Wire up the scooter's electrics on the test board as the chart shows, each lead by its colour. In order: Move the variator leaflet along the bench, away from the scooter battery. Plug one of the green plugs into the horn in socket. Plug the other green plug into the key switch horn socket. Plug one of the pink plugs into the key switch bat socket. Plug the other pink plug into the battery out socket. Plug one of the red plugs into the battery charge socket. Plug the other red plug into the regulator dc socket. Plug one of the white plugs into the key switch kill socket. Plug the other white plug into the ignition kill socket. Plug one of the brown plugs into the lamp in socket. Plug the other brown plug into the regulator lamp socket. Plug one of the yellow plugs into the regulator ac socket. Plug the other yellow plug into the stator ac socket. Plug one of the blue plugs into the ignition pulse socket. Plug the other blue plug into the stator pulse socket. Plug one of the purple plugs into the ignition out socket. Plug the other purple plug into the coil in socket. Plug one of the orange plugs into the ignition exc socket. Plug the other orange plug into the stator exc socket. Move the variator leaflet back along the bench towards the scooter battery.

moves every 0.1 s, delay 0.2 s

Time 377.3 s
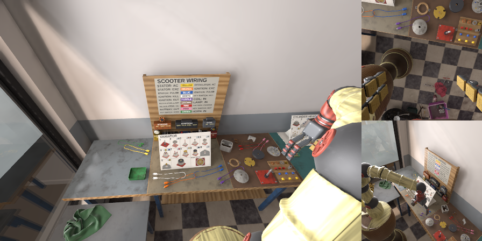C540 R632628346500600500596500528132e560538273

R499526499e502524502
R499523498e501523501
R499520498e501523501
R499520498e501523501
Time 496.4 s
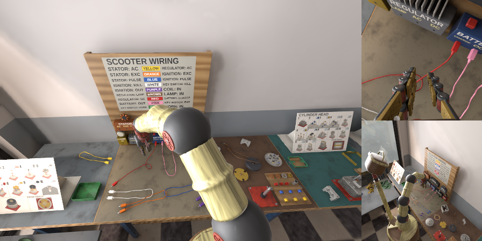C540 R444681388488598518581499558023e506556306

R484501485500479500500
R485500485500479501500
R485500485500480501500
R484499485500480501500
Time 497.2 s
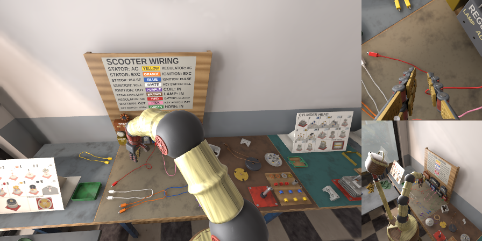C540 R431683377481598508537499593023e502557305

R484500486500480500500
R484500485500480501500
R484500485500480501500
R485500485500479500500
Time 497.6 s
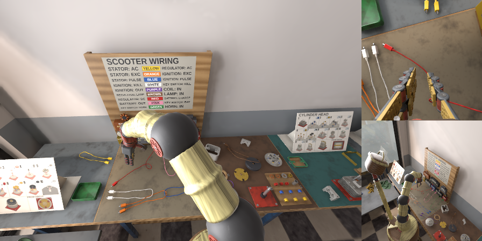C540 R424684371479598502509500600023e499559305

R485500485500479500500
R485501485500479500500
R484500485500480501500
R485500485500480500500
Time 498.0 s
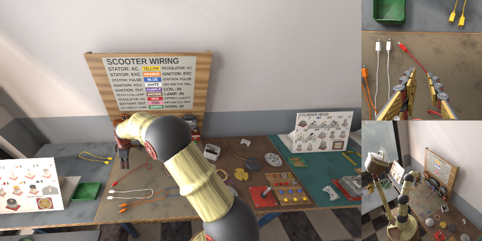C540 R418685366480598496480500598023e495561305

R485500485499480500500
R485500485500479500500
R485500485500479501500
R485501485500480500500
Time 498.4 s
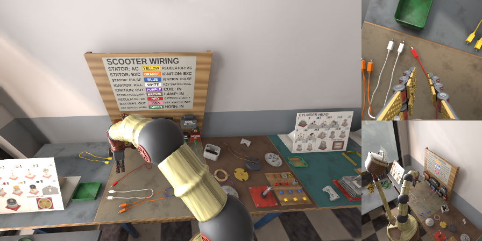C540 R411685360482598491453500588023e491564305

R486500487500482500500
R489500489500484500500
R493499492500489501500
R496498494500493501500
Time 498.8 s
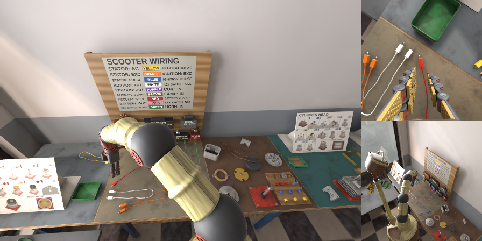C540 R405687354486598486430500572023e486567305

hold
R500498498
R501498499500500500500
hold
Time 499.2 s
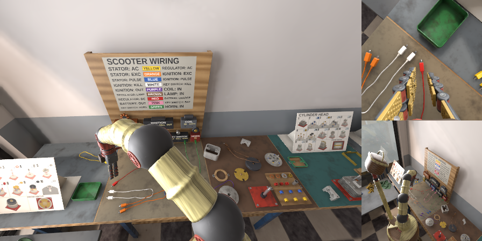C540 R404686353486598486428500569023e485568305

hold
R501506499
R501514499500499500500
R500527499500498500500
R499533499500497501500
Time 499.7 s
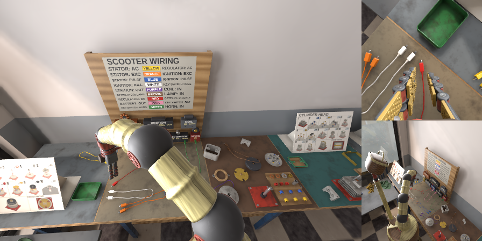C540 R404689353486598485427500568023e484569305

R501537498
R501533499
R502525499
R502518499
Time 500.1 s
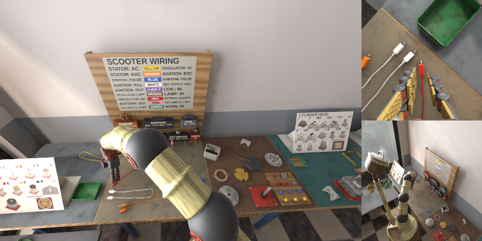C540 R403702353486598485425500566023e480576308

R501510499
R502506499500500500500
R501504499500500500476
hold
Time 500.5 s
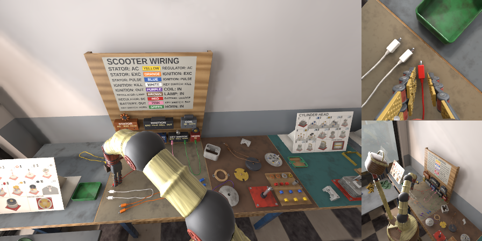C540 R403709353486598485425500567023e479579310

hold
hold
hold
hold
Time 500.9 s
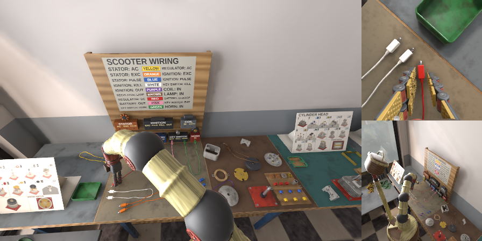C540 R403709354487598485425500567024e478580310

hold
hold
hold
hold
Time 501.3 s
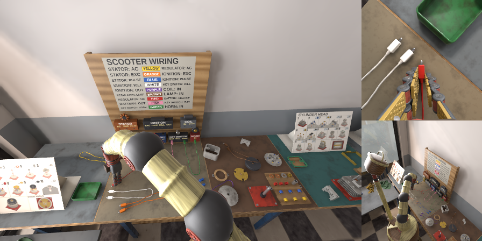C540 R403709353487598484426501567012e477580311

hold
hold
hold
hold
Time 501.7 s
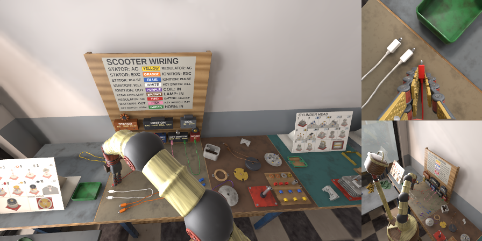C540 R403709353487598484425501567012e477580311

R500499500
R500494500
R501483500
R502469499
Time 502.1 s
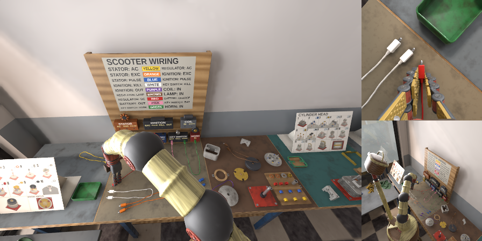C540 R403709353487598485425500567011e478579310

R503457499500501500500
R504454500500503500500
R505461504500506500500
R506471507500510500500
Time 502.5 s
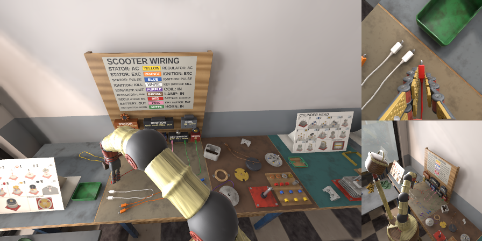C540 R404695353486598485427499568011e483572306

R509484508499515499500
R510491510500518500500
R512496511500520500500
R512496511500520500500
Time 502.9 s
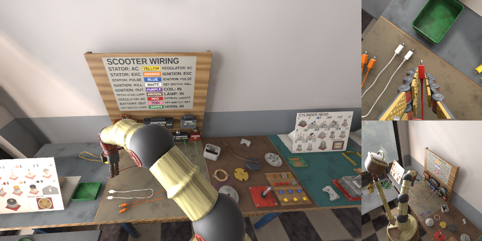C540 R406688356484598487438500578011e487567305

R513498511500520500500
R512498511500520500500
R512498511500520500500
R512497511500520500500
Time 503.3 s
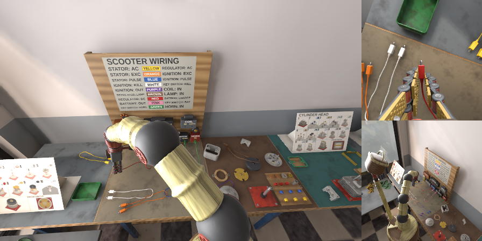C540 R410687361481598492462500592011e491565305

R513497512501520500500
R513497511501520500500
R512497511500520500500
R512498511500520500500
